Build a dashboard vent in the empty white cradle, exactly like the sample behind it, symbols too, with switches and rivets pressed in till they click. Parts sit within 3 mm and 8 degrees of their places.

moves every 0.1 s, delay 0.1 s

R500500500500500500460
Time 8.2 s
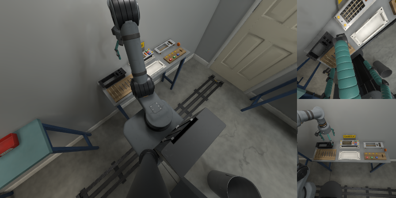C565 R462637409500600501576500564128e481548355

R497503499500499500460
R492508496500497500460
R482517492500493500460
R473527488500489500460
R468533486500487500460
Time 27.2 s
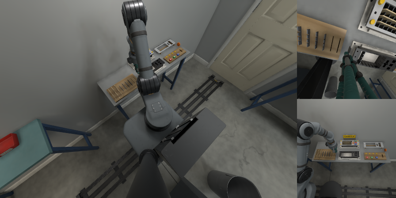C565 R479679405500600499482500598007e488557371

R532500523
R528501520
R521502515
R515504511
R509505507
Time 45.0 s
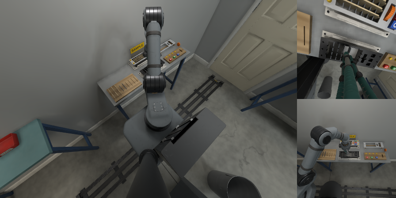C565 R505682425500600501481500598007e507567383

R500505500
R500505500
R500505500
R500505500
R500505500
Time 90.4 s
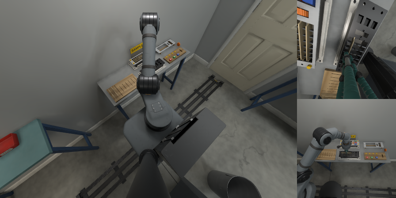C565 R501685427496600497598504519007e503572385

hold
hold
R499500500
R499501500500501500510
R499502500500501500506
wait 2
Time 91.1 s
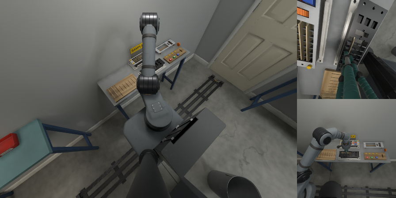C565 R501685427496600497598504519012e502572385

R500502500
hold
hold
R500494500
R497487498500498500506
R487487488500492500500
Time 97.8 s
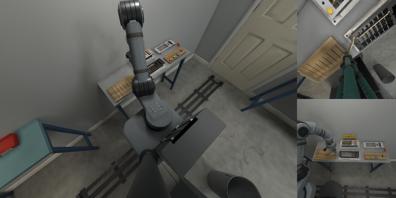C565 R478676402500600500577500564007e485555367

R532500526501518500500
R531500525501517500500
R530500524500517499500
R527500522500516499500
R522501518501513500500
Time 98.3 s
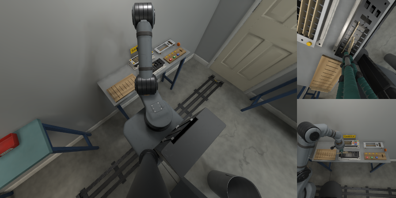C565 R495676416500600500594500534007e497560375

R517504514501510500500
R513507510501507500500
R507508506501504500500
R502507503
R500504500
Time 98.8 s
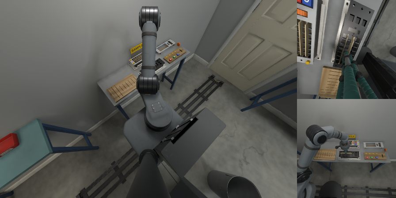C565 R504679423500600500598500518007e503565380

hold
hold
R500500500499500500500
hold
hold
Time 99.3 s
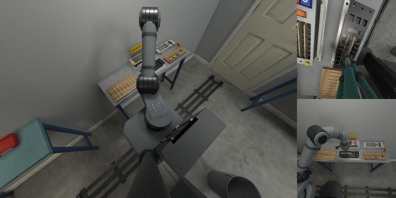C565 R504680423500600501599500517007e503566380

hold
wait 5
R500501500
R500503500
R500504501
R500504501
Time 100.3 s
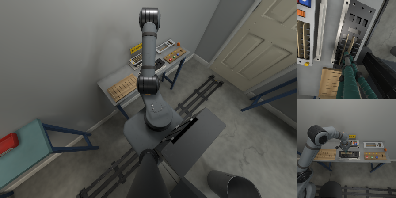C565 R504681423500600500599500517007e503566381

R500504500
R500504500
R500505500
R500505500
R500504500
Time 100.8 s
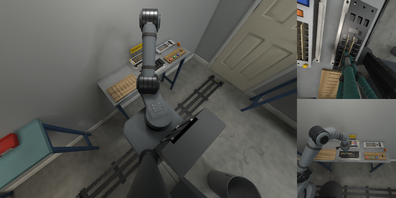C565 R504683423500600500599500517007e503568382

R500504500
R500504500501500500510
R500503500501500500505
hold
R500500500
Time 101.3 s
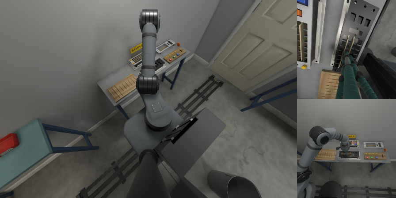C565 R504685423500600501599500517011e503568382

hold
hold
hold
hold
hold
R500492500
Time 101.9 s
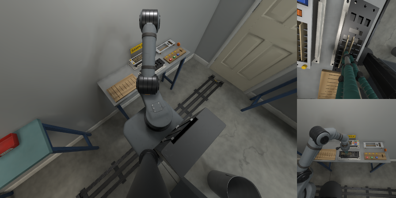C565 R504685423500600501599500517013e503568382

R497485497499498500507
R485487487499492500500
R472494478500485499500
R465498473500482499500
R464499472500482500500
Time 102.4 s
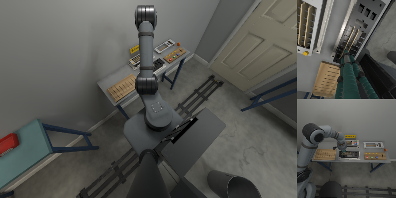C565 R497680418500600501596500529020e498563377

R465500471500481500500
R465500471499481500500
R464500471499481500500
R465500472500482500500
R465500471499482500500
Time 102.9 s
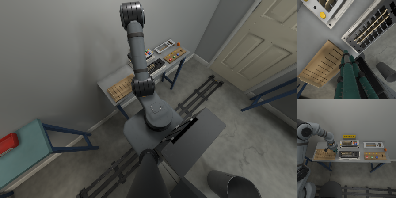C565 R476680401500600501578499563019e485557369

R465500471499481500500
R465500471499481500500
R464500472500481501500
R465500472500482501500
R466500472499482500500
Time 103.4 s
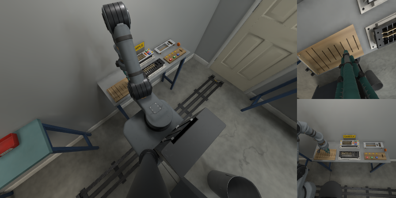C565 R457680386500600501551499586019e471555360

R465500472499482500500
R464500472500481500500
R464500471500481500500
R465500471499481500500
R465500472499481501500
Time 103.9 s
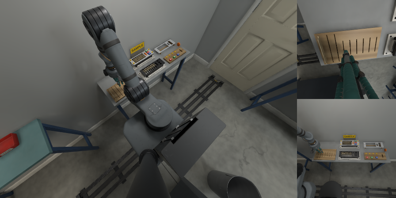C565 R438680370500600501518499598019e457554350

R465501473500482501500
R466504473500482500500
R469509475500484500500
R478517482499488500500
R488523491499494501500
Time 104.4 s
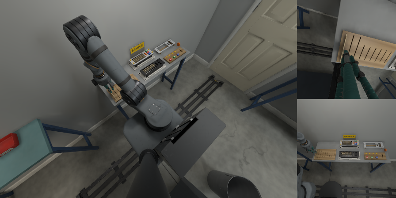C565 R420683356500600501485499599019e444556339

R495520497500498501500
R499513499
R500505500500500501500
hold
hold
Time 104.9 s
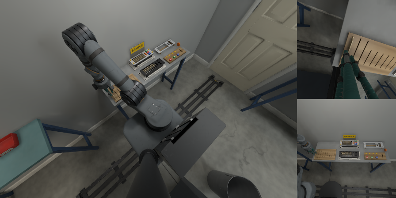C565 R418690354500600500482500598019e437562341

hold
hold
R500504500
R501508500
R501508500
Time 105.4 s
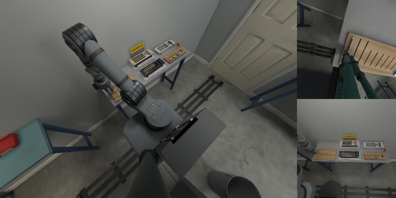C565 R418691354499600500482500598020e437563341

R500506500500500500481
R500504500
R500502500
hold
hold
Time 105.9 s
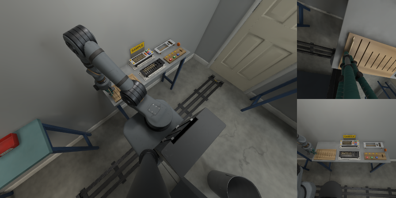C565 R418694354499600500482500598009e436565342

hold
R500499500
R500492500
R501482500
R504468503500502500500
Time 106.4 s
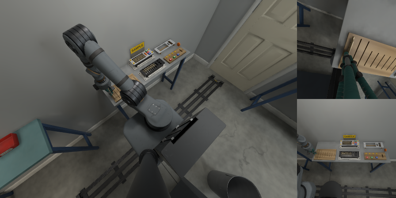C565 R418693354499600500482500598007e437564341

R509460507500505500500
R520467515500510500500
R531482522499516499500
R536494527499518499500
R537499528500519500500
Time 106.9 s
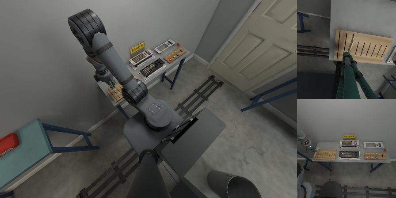C565 R428676362499600500500500600007e450552340

R536500527500519500500
R536499526500519499500
R536500526500518499500
R536500526500518500500
R536500527500518500500
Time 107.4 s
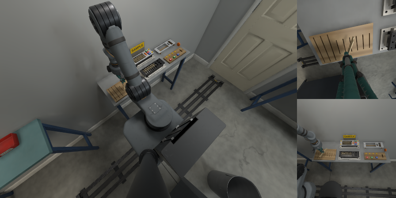C565 R448676376499600500534500594007e464551351

R536500527501519499500
R536500527501519499500
R536500527501519499500
R536500527500518500500
R537500527500518500500
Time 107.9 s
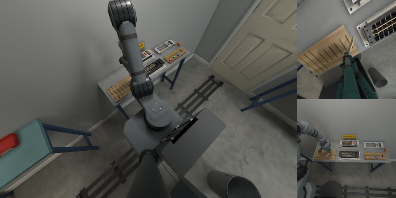C565 R468676391500600501565500576007e477552360

R536500527500518500500
R536500526500519499500
R536500527501519499500
R535500527501518500500
R535500526501517500500
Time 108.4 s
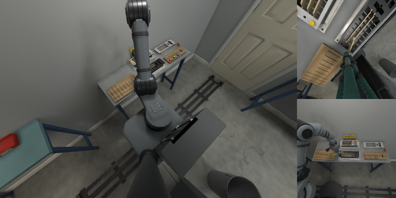C565 R488676406500600500587500549007e491555369

R533500524501517500500
R529500521500515500500
R525501519500513499500
R519504515501510499500
R514507510501507500500
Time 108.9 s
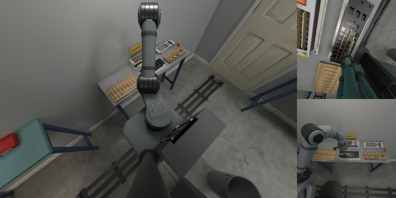C565 R504677418500600500597500522007e502560376

R508507506501504500500
R503507503
hold
R499501500500500500500
hold
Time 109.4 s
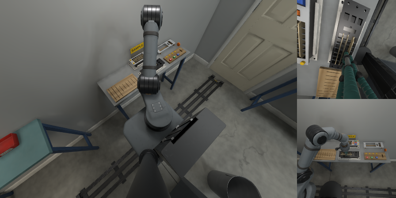C565 R507680420500600501598500517007e505563379

hold
hold
R500502499
R500504499
R500504500
R500503500
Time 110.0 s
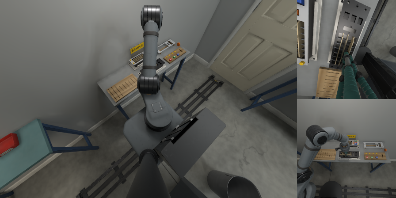C565 R507681420500600501598500517007e505564379

R500504500
R500504500
R500505500499500500500
R500505500
R500505499
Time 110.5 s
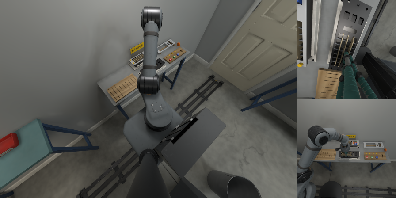C565 R507683420500600500598500517007e505565380

R499504500501500500500
R499503500501500500510
R500502499500500500505
hold
R501501500
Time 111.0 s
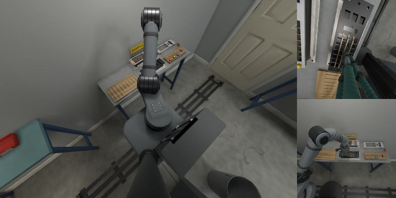C565 R507685420500600501598500517013e505566381

hold
hold
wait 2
R500495500
R500488500
R500486500
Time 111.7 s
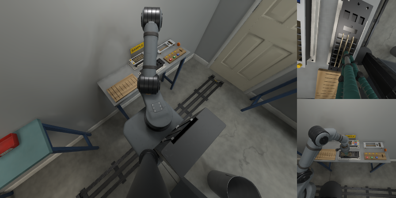C565 R507684420500600500598500517012e505566381

R500489500
R500494500
hold
hold
hold
B500496500
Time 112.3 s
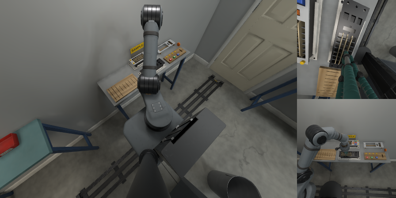C565 R507679420500600500598500517012e505563378

B500489500
B500481500
B500473499
B500466499
B501459499
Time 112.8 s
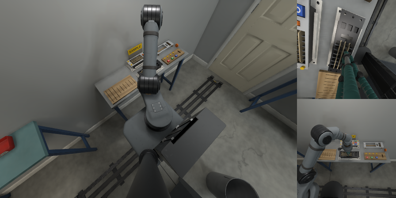C565 R507679420500600501598500517013e504563377

B501453500
B500447499
B500442499
B501438499
B501435499
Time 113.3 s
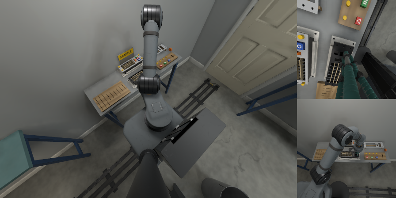C565 R507679420500600501598500517012e505563379

B501432499
B501429499
B501429499
B501429499
B501429499
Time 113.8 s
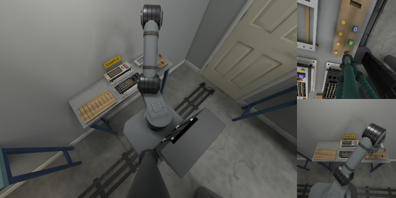C565 R507679420500600500598500517012e502563376

B501431499
B501434499
B502437499
B501442499
B500447499
